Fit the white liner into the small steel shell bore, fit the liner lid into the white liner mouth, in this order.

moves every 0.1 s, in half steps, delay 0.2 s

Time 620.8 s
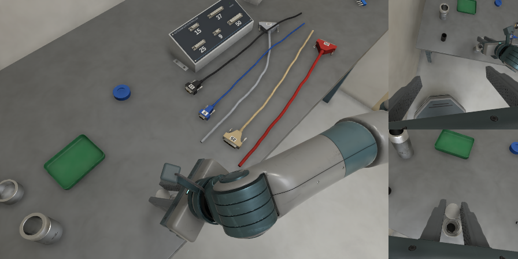C560 R480642295449581529549500587029e592600309 L492565219479590537546476585128e518441139

R526510491488500480500
R524516490490500482500
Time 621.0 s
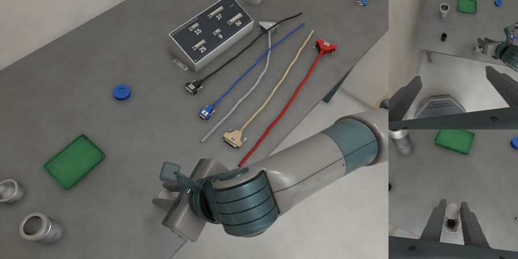C560 R482642294452584527549500587029e591600310 L492565219479590537546476585128e518441139

R516520494492500488500
R510520494
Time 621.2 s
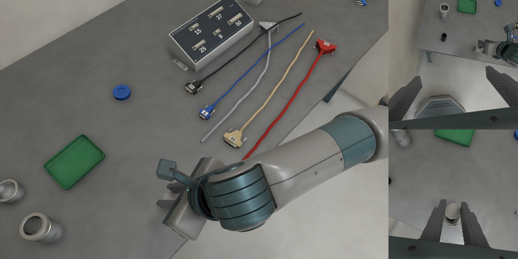C560 R485643294458587524549499587029e590598310 L492565219479590537546476585128e518441139

R504518496
R502516496
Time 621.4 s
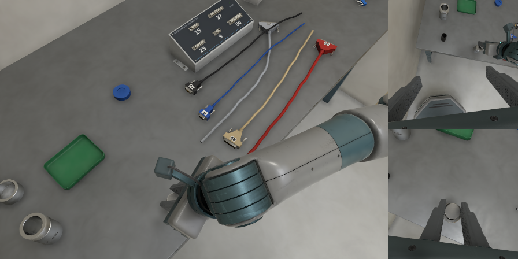C560 R486645293461589522549500587029e590598310 L492566219479590537546476585128e518441139

R500512498
R500510498
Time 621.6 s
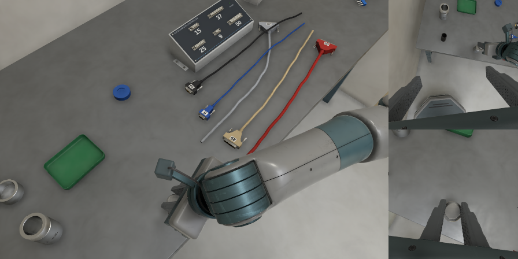C560 R486646293461590522549500587029e590599310 L492565219479590537546476585128e518441139

R500508498
R500508498
